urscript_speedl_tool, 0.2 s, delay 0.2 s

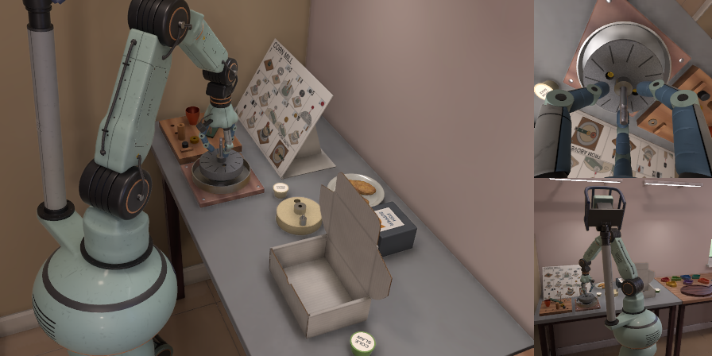R -100 960 1414, 0 100 0, -45 0 89, 40, tips 0 -28 147, 24 14 146, -24 14 146. Base. Camera 1082, 2 60 80, 100 -3 0

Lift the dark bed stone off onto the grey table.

speedl(in_tool([0.000, 0.000, 0.038, 0.00, 0.00, 0.00]), a=5)
rq_move(183)
set_thumb([0.000, 0.000, 0.000])
set_index([0.000, 0.000, 0.000])
set_middle([0.000, 0.000, 0.000])
set_base([0.000, 0.000, 0.00])
